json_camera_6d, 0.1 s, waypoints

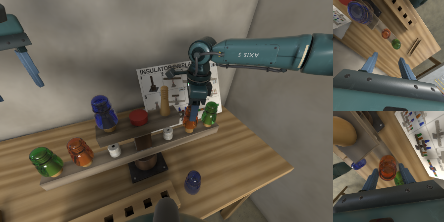R 90 2 514, -3 76 65, 4 -64 76, 56. L -300 -48 293, 0 77 64, -60 51 -61, 59. Base. Head 0 40. Camera 535, 0 -76 -64
{"right": {"position": [0.090, 0.002, 0.514], "rotation": [-0.999, -0.047, 0.012, 0.039, -0.644, 0.764], "gripper": 0.056}, "left": {"position": [-0.300, -0.048, 0.293], "rotation": [0.798, 0.387, -0.461, -0.602, 0.515, -0.610], "gripper": 0.059}, "base": [0.000, 0.000, 0.000], "head": [0.000, 0.700]}

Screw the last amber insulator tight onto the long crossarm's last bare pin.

{"right": {"position": [0.090, 0.002, 0.514], "rotation": [-0.999, -0.051, 0.017, 0.046, -0.644, 0.764], "gripper": 0.040}, "left": {"position": [-0.300, -0.048, 0.293], "rotation": [0.799, 0.387, -0.461, -0.602, 0.515, -0.611], "gripper": 0.059}, "base": [0.000, 0.000, 0.000], "head": [0.003, 0.702]}
